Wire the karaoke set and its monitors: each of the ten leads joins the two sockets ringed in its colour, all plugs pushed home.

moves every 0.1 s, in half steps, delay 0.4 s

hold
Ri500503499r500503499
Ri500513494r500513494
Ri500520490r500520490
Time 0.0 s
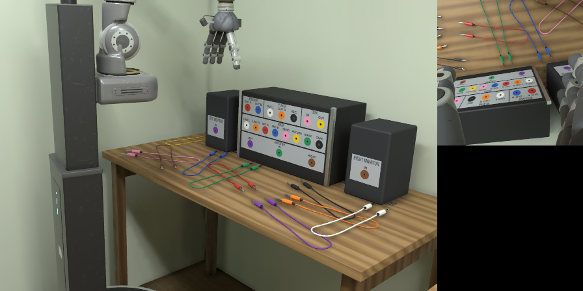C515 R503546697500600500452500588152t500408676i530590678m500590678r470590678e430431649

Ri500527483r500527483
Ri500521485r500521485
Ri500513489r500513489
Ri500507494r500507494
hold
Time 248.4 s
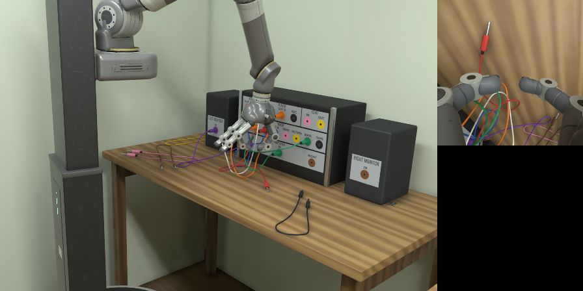C515 R532618653491599505405493471023t500476657i530624657m500522660r470625657e500466611

R533548503515530501500
R531554508513522500500
R525552510506512498500
R514536508501506497500
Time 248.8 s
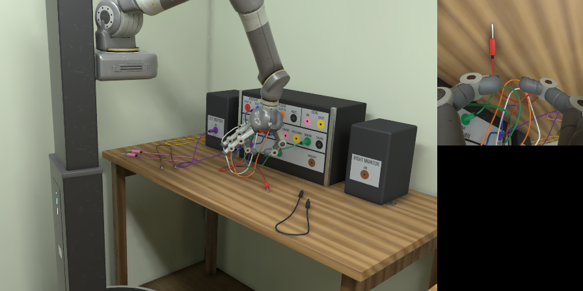C515 R538623652491598520400491497023t500476657i530624657m500522660r470625657e500477599

R504514505
R500502500
hold
hold
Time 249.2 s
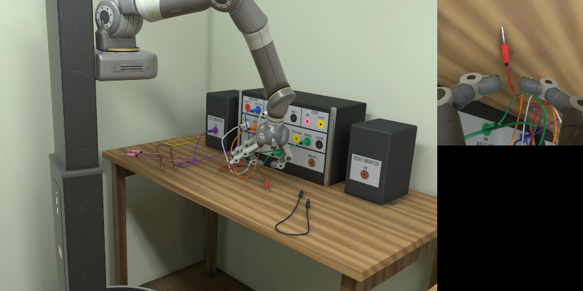C515 R544634654493596526401491508023t500476658i530624657m500522660r470625657e502488597

R501508502494498500500
R500522504484498502500
R501534508475496503500
R502542510469496503500
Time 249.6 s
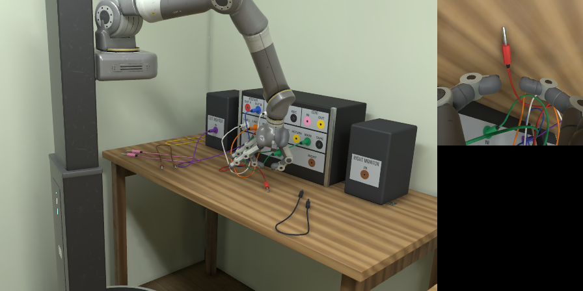C515 R544635654494596526401492508023t500476657i530625657m500522660r470625657e502489598

R502546510467496502500
R501548508468496501500
R500546506477496500500
R501538502487498500500
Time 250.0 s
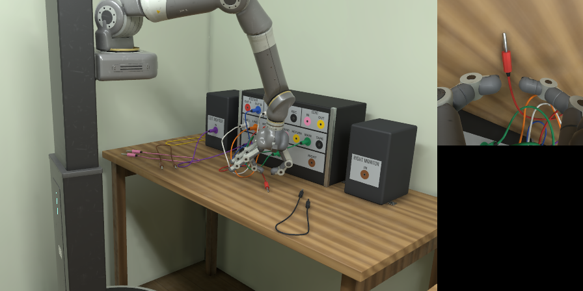C515 R544640655492599513401491507023t500476657i530625657m500522660r470625657e507489609

R500524500
R499510498497500499500
hold
Rt500499502
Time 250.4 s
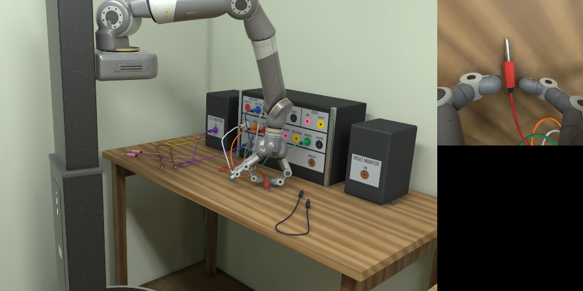C515 R544651656491599493401491506023t500476657i530625657m500522660r470625657e514493632

Rt500498502m500499500
Rt500503502m500495500
hold
Rt500503501m500495500
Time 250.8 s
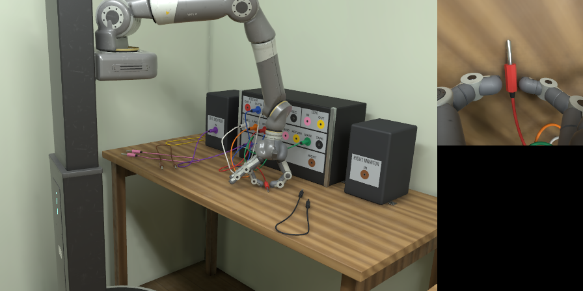C515 R545652656492599492401492506022t500477656i530625657m500522660r470625657e515496635

R496504500t500503501m500495500
Rm500495500
Rt500498500m500499499
Rt500506496i500496504m500487492r500498502
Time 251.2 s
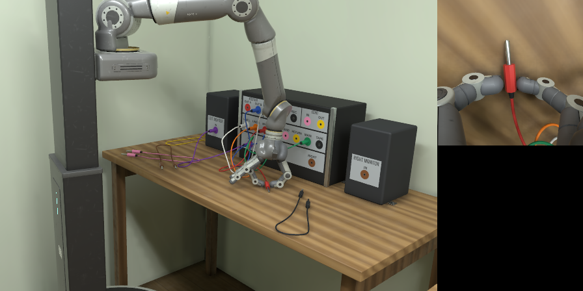C515 R545652656492599492400492506015t500479657i530625657m500518660r470625657e515495635

Rt500513492i500493506m500476484r500494505
Rt500518490i500493506m500472480r500491507
Ri500492506m500474482r500492506
Rt500519491i500492506m500472482r500492506
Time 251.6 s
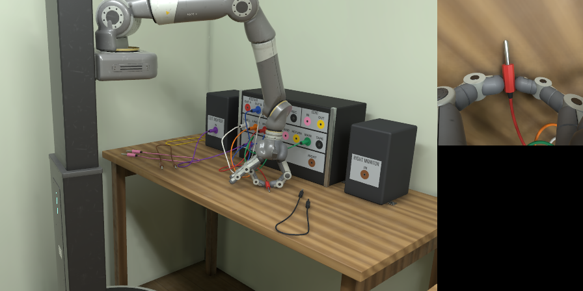C515 R545652656492599492401492506011t500480656i530624657m500514659r470624657e515496635

Ri500492506r500492505
Ri500492505m500472481r500492505
Ri500492505m500471480r500492505
Ri500493504r500492505
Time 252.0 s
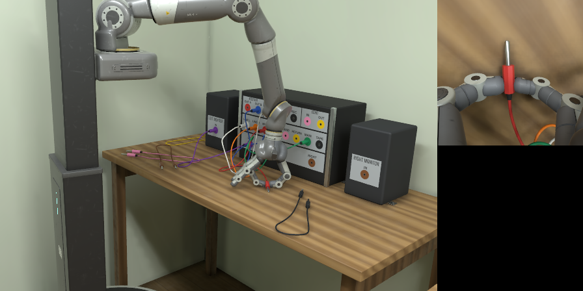C515 R544653656491599492401492506008t500482655i530616664m500513658r470615664e515496635

R494488496i500493504r500492505
R487464488502500499500
R476440475504498499500t500517490i500495502r500492505
R462422461508494499500r500493503
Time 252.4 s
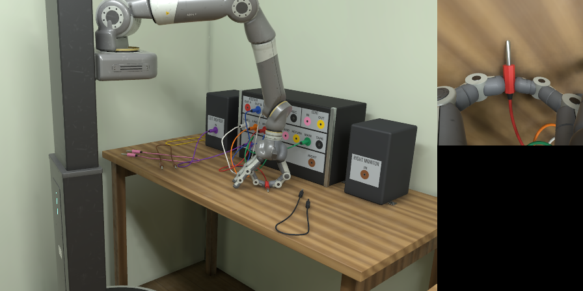C515 R544653656491599492401491506008t500483656i530606671m500513659r470610668e515496634

R449422449513490500500i500497501r500495502
R440434441517486500500i500497501r500497501
R436450449519478499500i500497501r500497501
R434464461520472501500
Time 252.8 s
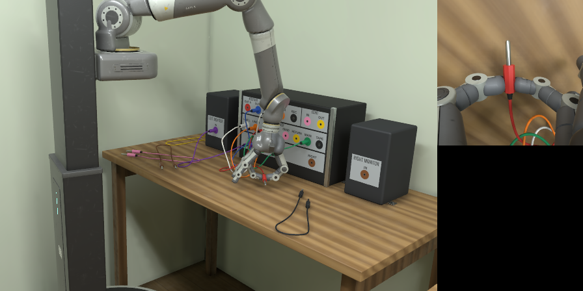C515 R540643652492599494400492505008t500483656i530599675m500513659r470601674e513488631

R437476479518468502500
R442482494513466501500
R448486509509466501500
R454486519507464502500
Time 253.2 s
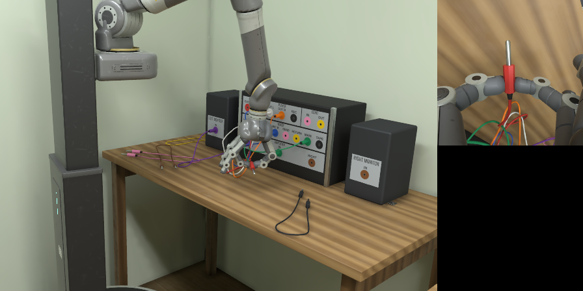C515 R527629641493600505401493490008t500483656i530595676m500513659r470595676e503471612

R457486529503464501500
R459486533500464500500
R463486539500464500500
R467486542500464500500
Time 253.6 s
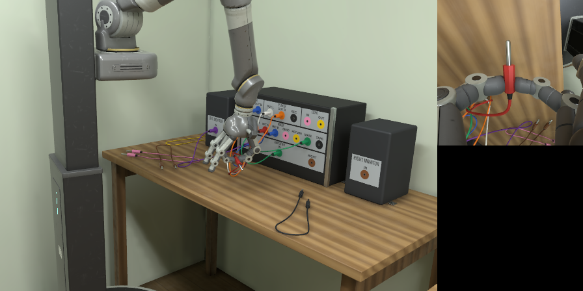C515 R514625641490599512407495464008t500483656i530595676m500513659r470594676e495468599

R467484544499464498500
R470484545497464497500e511482547
R473484547497464497500e510482554
R475484548498464494500e509480563
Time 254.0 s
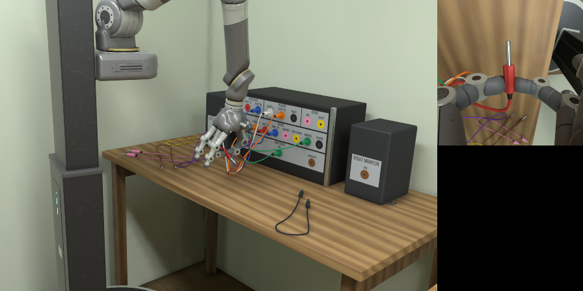C515 R505622649487599509421496439008t500483656i530595676m500513659r470594676e495465603

R478482551497466493500e506480562
R481480552497466493500
R483480551497464493500
R487480552496464491500
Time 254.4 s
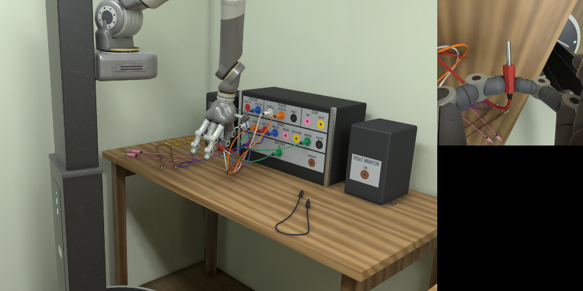C515 R498618660489599503444496417008t500483656i530595676m500513659r470594676e498459618

R490478553498466490500
R494476553498466490500e493484545
R498476552500466487500e492484541
R502476551500466487500e489484540
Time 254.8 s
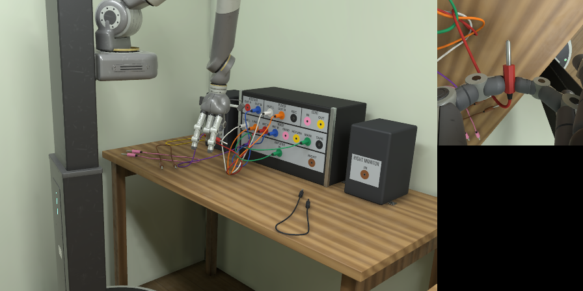C515 R495614670494600499465497406008t500483656i530595676m500513659r470594676e498456628

R505474554501466487500
R510474554501468487500
R513472553503468484500
R518472553504468483500
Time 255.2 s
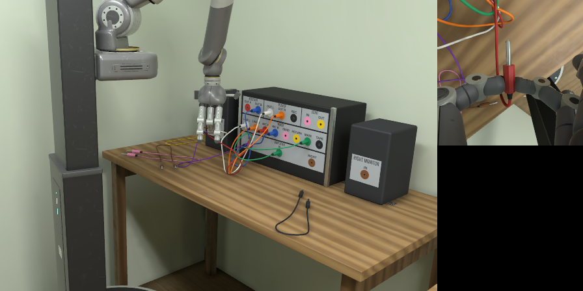C515 R495608683505600497495498400008t500483656i530595676m500513659r470594676e496451642

R520472554505468485500e490488512
R527470556505468485500e492492507
R533472558507468485500
R537476563509468484500
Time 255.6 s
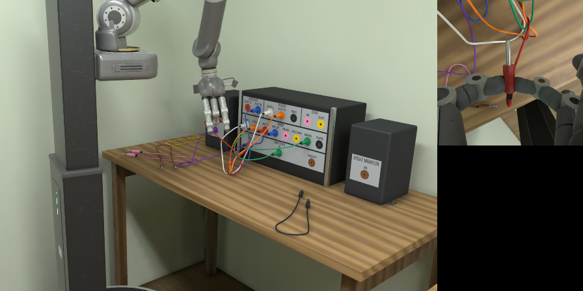C515 R497603694515599501517498401008t500483656i530595676m500513659r470594676e494447647

R542480567511470483500
R553484574511472485500e513518501
R554496570508478488500e523528504
R548510559507486491500
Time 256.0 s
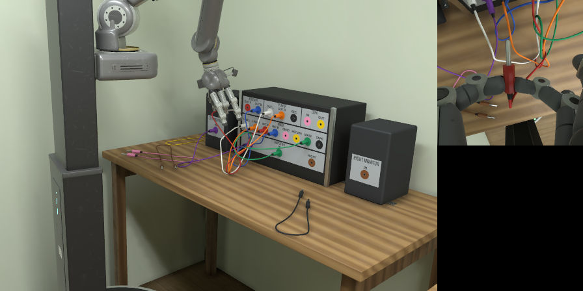C515 R504597707525596510541499409008t500483656i530595676m500513659r470594676e491445650

R533528543505492496500
R520542525
R509536512
R503516501
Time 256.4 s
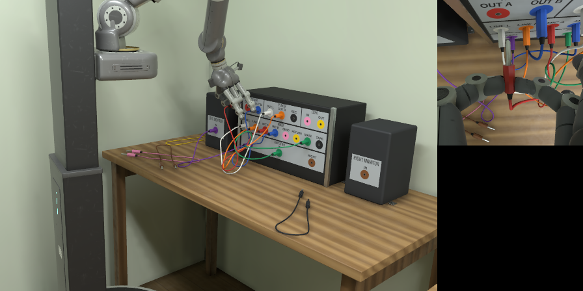C515 R516595725532592523558500419008t500483656i530595676m500513659r470594676e495450653

hold
Rt500519489m500469479
R500500500
hold
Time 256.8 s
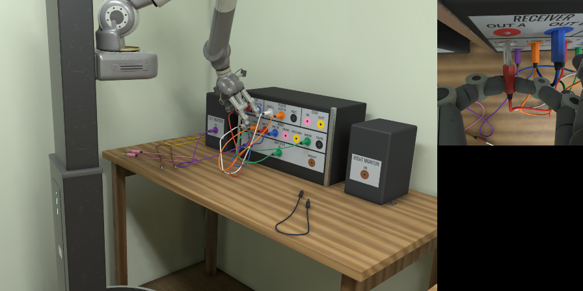C515 R519602728532592524560500420008t500483656i530595676m500513659r470594676e500457655

hold
hold
R499498498497500503500
R500496500493500509500
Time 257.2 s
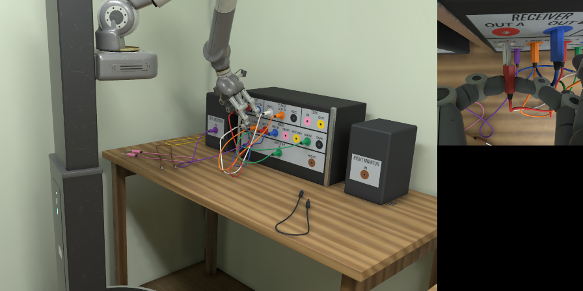C515 R519602728532591524559500420007t500483656i530595676m500513659r470594676e500457655

R501494502490500512500
R501492504487500516500e486486520
R501492504489500515500e499500503
R504494505492500512500e505506496
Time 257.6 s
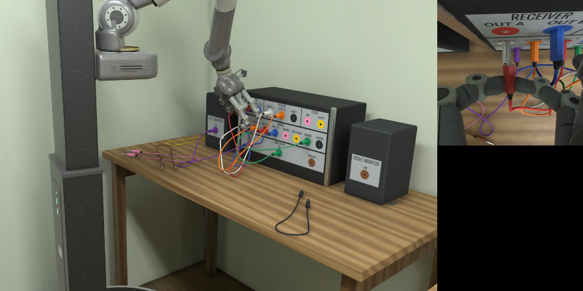C515 R519602728531592523559500420007t500483656i530595676m500513659r470594676e500457656

R505496507495500508500
R505498509
R506500504
R505498502
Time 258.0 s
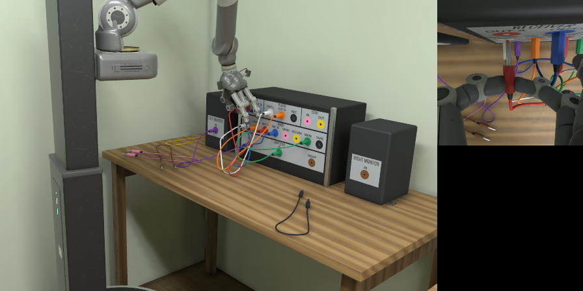C515 R519600728521597515559500419007t500483656i530595676m500513659r470594676e497454660

R503496503
R503494503
hold
R503496503
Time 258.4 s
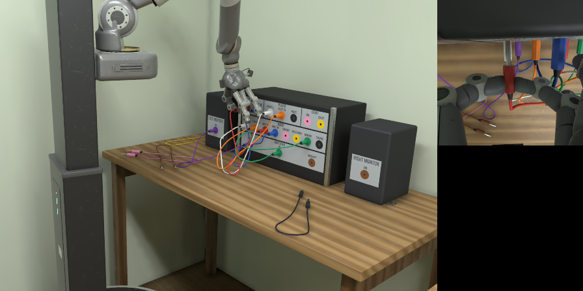C515 R520600729518598513559500420007t500483656i530595676m500513659r470594676e498456659

R503496503
R503494503
R503494503
R503494503
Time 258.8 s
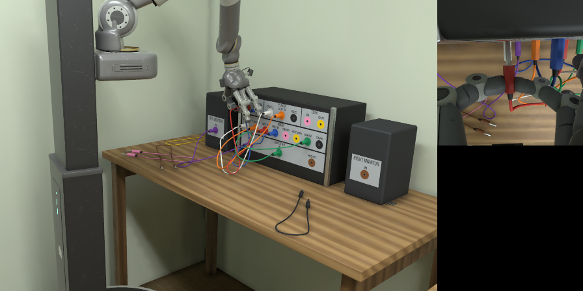C515 R520599729518598513559500420007t500483656i530595676m500513659r470594676e498455659

hold
hold
hold
R507500506
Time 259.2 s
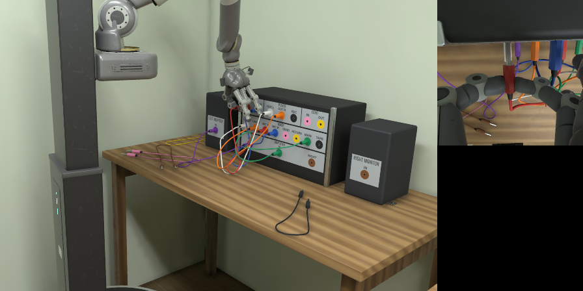C515 R520598730518597513559500420007t500483656i530595676m500513659r470594676e498455659

R512502510
R512504510
R512502510
hold
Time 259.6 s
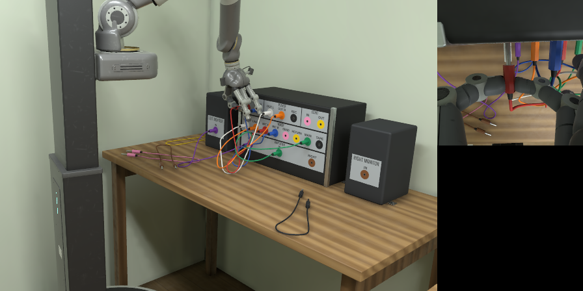C515 R521598730518597513559500420007t500483656i530595676m500513659r470594676e498455659

hold
hold
hold
R500500500
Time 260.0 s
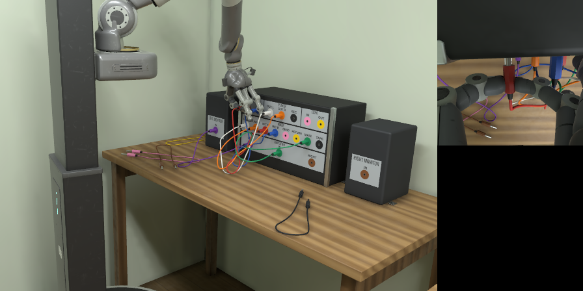C515 R523599732518597513559500420007t500483656i530595676m500513659r470594676e499457659

hold
hold
hold
R500500500
hold
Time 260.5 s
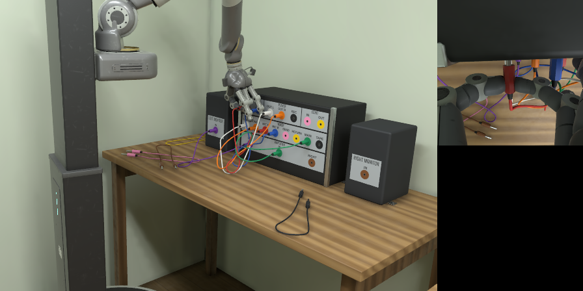C515 R523599732518597513559500420007t500483656i530595676m500513659r470594676e499457659

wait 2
Rt500518490m500470480
Rt500509496m500484492
Rt500499500m500499500
R496494495501500497500m500501500
R488486490504498494500m500500499
R486484486507498491500
R489490487510496486500m500498499
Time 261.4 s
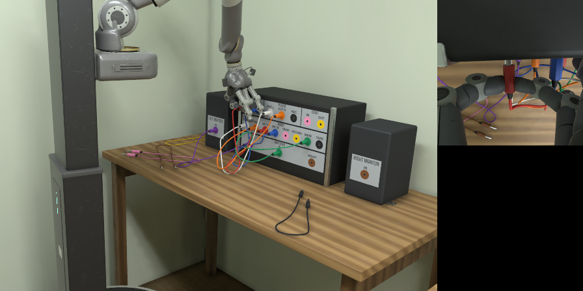C515 R523599732518597513559500420008t500482657i530595676m500514660r470594676e499457659

R489498489511494485500t500501500i500507497m500501500r500507497e488484496
R487500488513494484500i500514492r500515492e508504469
R488498485516494481500t500500501i500520489r500520489e528524443
R487496488518494478500i500520487r500519488
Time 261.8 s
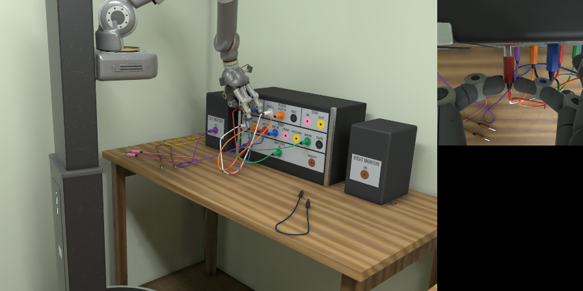C515 R521596729525595519561499421010t500481656i530595676m500515660r470594676e494450660

R489504493515496482500t500500501i500514490r500514490
R490512497512496487500i500509493r500509493e527538469
R495510498r500505495
Ri500503497
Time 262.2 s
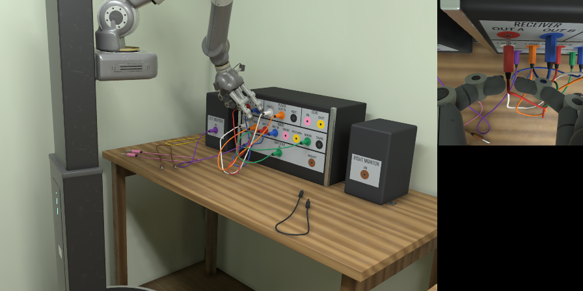C515 R518596727535589529564499423011t500482657i530612667m500516660r470612667e496452653

Rr500503497
Rr500503497
Rt500503500m500497500r500505496
R500500500t500505500m500495500
